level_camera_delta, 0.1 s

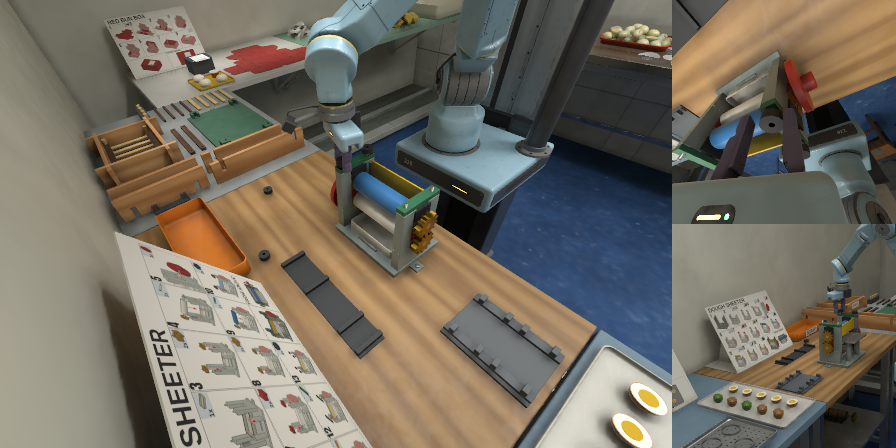R -14 343 548, 1 100 0, -36 1 93, 34. Base. Camera 539, -4 70 71, 100 6 0

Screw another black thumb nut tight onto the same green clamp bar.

R496500498499465500500 B500500500
